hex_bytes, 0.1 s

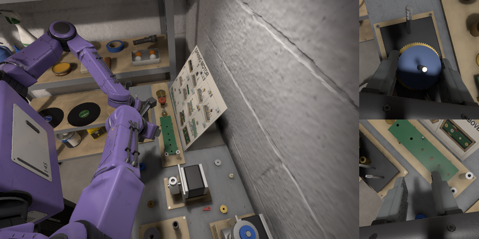R -112 552 371, 20 87 46, 91 0 -41, 36. L -219 659 579, 11 87 49, 97 0 -22, 56. Base. Camera 721, -1 79 61, 100 2 0

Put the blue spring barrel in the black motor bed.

8008008008008008009DE8008008008008008003F7800800800
